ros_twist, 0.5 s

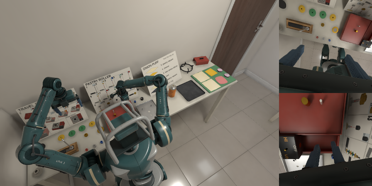R 469 -133 121, 1 1 -100, 98 19 2, 30. L 358 212 420, 0 0 -100, 0 -100 0, 110. Base. Camera -263 52 1101, 59 -27 -76, -47 -88 -5

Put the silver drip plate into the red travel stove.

right_twist: {linear: {x: -0.112, y: -0.246, z: -0.029}, angular: {x: -0.01, y: -0.01, z: 1.18}}
right_gripper: {position: 0.030}
left_twist: {linear: {x: 0.000, y: 0.000, z: 0.000}, angular: {x: 0.00, y: 0.00, z: 0.00}}
left_gripper: {position: 0.110}
cmd_vel: {linear: {x: 0.000, y: 0.000}, angular: {z: 0.000}}
